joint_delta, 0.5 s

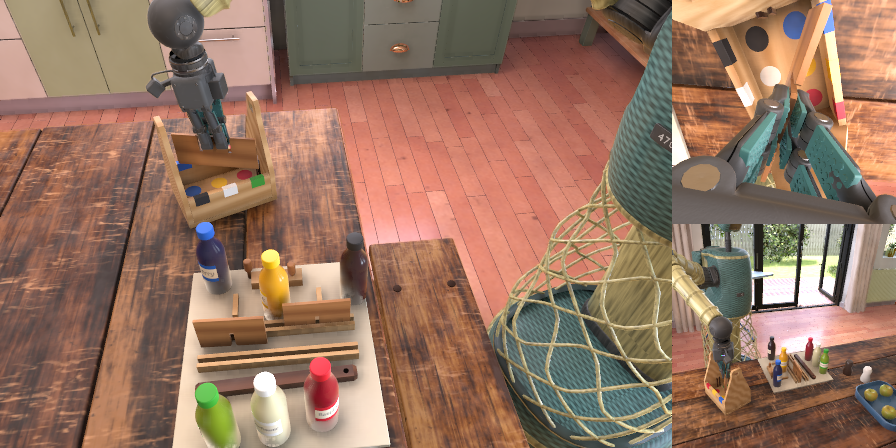R joints 126 37 25 79 -45 -65 42, 841 -428 146, -9 5 -99, -49 -87 0, 4. Torso joints 588. Camera 941 412 741, -27 -65 -71, -92 39 0

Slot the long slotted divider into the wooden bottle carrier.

R492508523498468479366496 T501
